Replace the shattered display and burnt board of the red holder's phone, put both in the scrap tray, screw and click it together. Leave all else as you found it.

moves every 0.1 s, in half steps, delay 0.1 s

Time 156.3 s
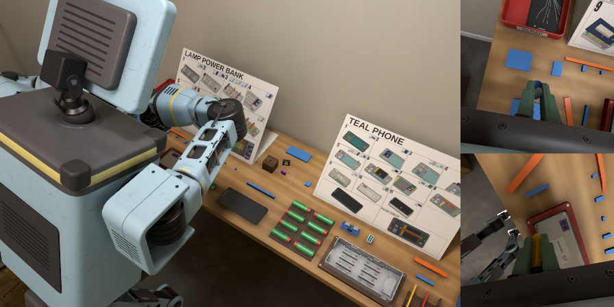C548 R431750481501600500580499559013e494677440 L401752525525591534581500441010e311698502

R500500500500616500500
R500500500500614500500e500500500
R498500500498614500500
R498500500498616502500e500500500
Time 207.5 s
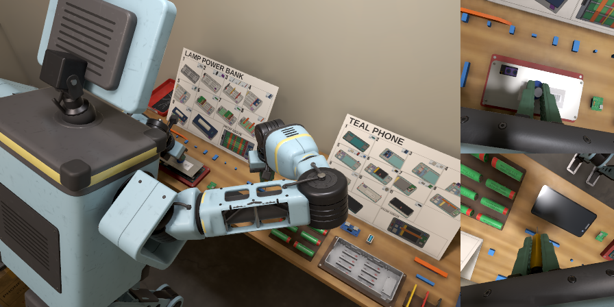C548 R523739434501600499400501491013e542658364 L449757479525591534581500442010e370729497

L431504548
L418502556
L412502559e388464524
L410502561
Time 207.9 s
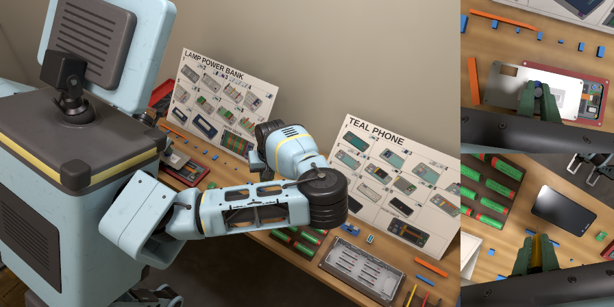C548 R523739434501600499400501491013e542659364 L434757489525591534581499442010e349725502

L411502563
L409502563
L410502561
L410502561
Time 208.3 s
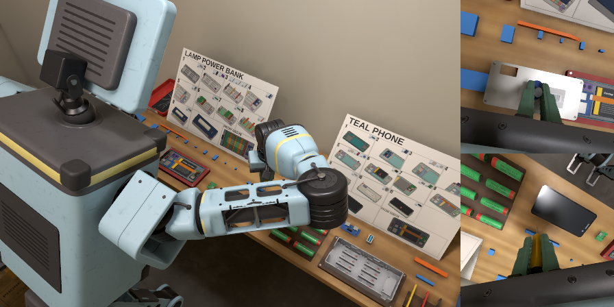C548 R523739434501600499400501491013e542659364 L414758503525591534581500442010e324712503

L412502561e401412485
L416504560
L425510553
L452524532
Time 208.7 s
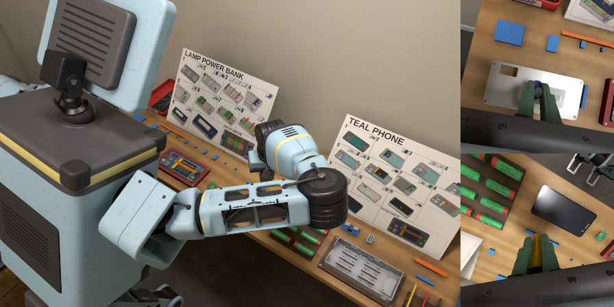C548 R523739434501600499400501491013e542658364 L398758514525591534581500442010e308698500

L480536514
L496536503
L500524500
L500512500
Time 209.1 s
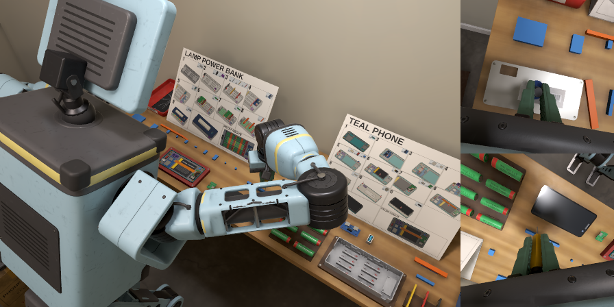C548 R523739434501600499400501491013e542659364 L392765518525591534581499442010e304695497

hold
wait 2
L500500500
hold
hold
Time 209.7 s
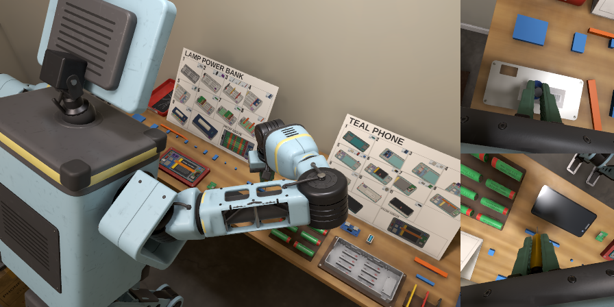C548 R523739434501600499400501491013e542659364 L392766518525591534581500442010e304695497

hold
L500500500500500500530
hold
hold
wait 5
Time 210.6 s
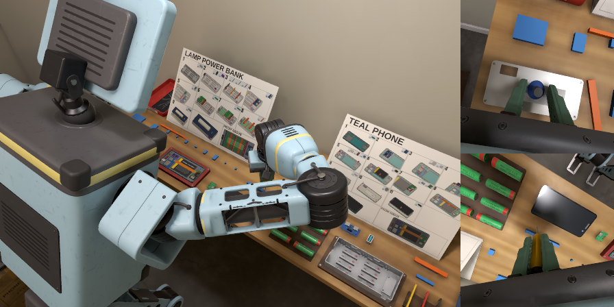C548 R523739434501600499400501491013e542658364 L392766518525591534581500442040e304695497

hold
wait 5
L500484498
L502464496
L509442493499506504500
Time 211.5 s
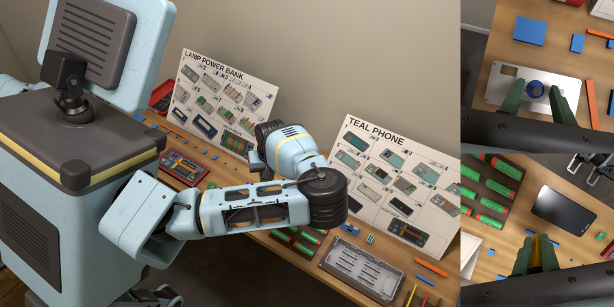C548 R523739434501600499400501491013e542658364 L392762518525591534581500442040e303694497

L524434483501516508500
L553456464500534518500
L577490445499550526473
L590506439498560528500
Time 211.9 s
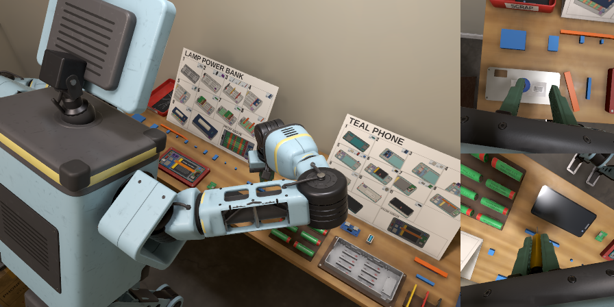C548 R523739434501600499400501491013e542658364 L402753511521593528565508424038e314701503

L593508437498562528500e628560538
L593508435496562528500e633544533
L593508435495562526500e634532523
L593508435493564521500e631522515
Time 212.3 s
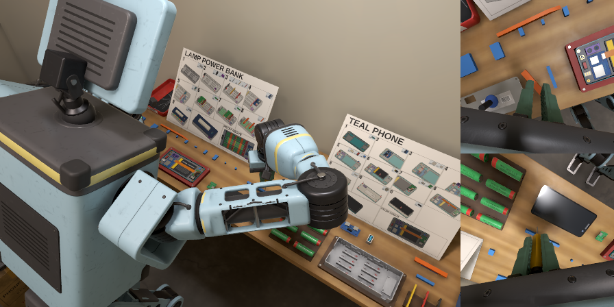C548 R523739434501600499400501491013e542658364 L422755497513598518521515403013e342711510

L591508435494564519500
L591506437492564519500
L591504437490564517500
L591508437488566515500
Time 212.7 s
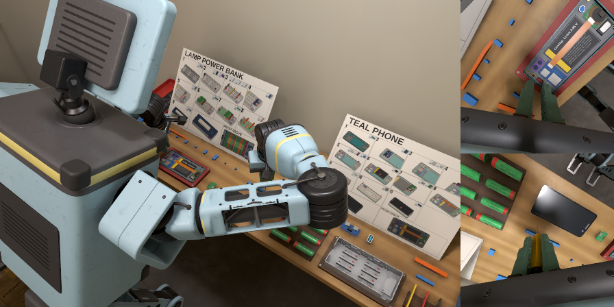C548 R523739434501600499400501491013e542658364 L441756484505600507472508404013e369713510

L591510437488562513500
L586520440491542507500
L575530445496522501500
L549536464
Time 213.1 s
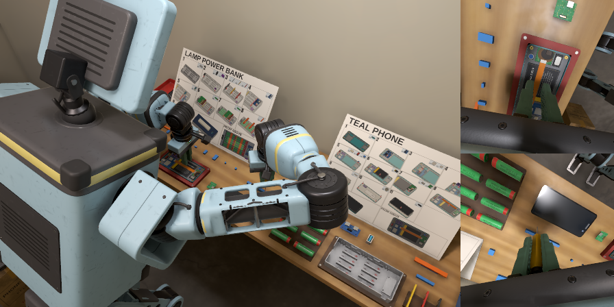C548 R523739434501600499400501491013e542658364 L460761471499600500442499419013e390714502

L527532481
L509520495
L502508498500500500500
hold
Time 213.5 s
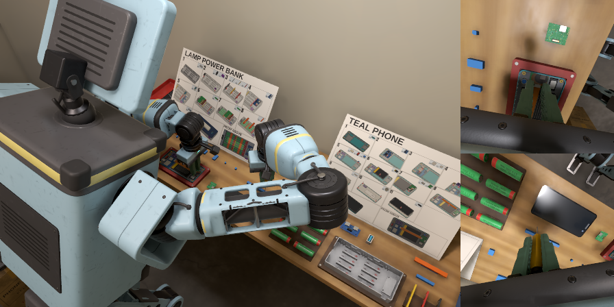C548 R523739434501600499400501491013e542659364 L463765468500600500442500419013e393715500

hold
L500504500
L500508500
hold
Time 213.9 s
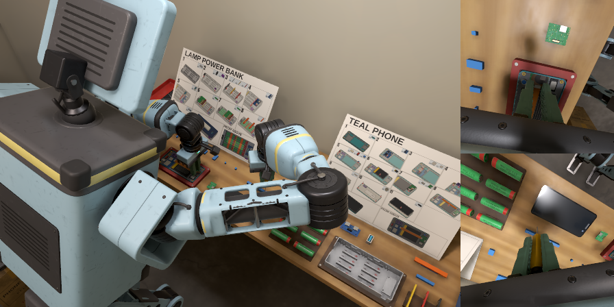C548 R523739434501600499400501491013e542658364 L463766468500600500441500419013e393715500

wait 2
L500502500
L500504500
L500506498
L500506498
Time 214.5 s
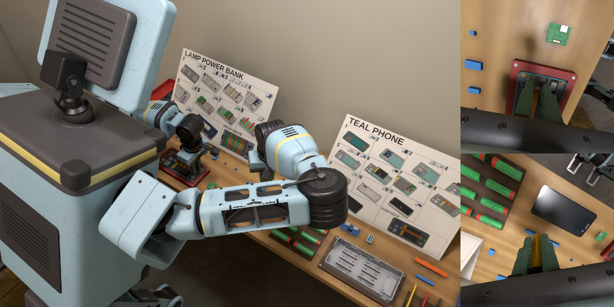C548 R523739434501600499400501491013e542659364 L463767468500600500442500419013e393716499

L500506500
hold
L498504500
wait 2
L498504500500500500497
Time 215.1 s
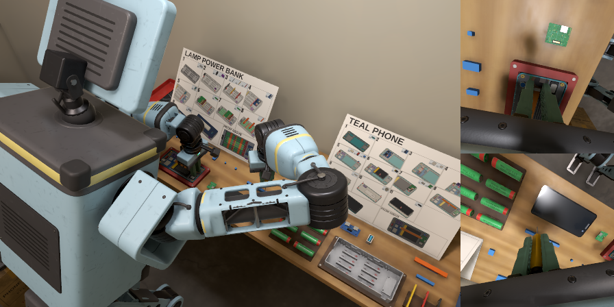C548 R523739434501600499400501491013e542658364 L463767468500600500441500419013e393716499

hold
L500504502500500500497
hold
hold
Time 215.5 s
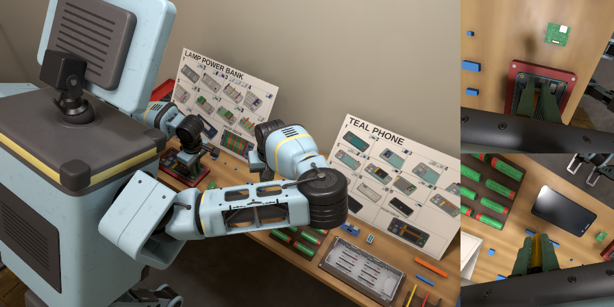C548 R523739434501600499400501491013e542659364 L463767468500600499441499419011e393716499

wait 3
L500496500498500498500
L500490500499500496500
L500480500500500498500
L500476500502500502500
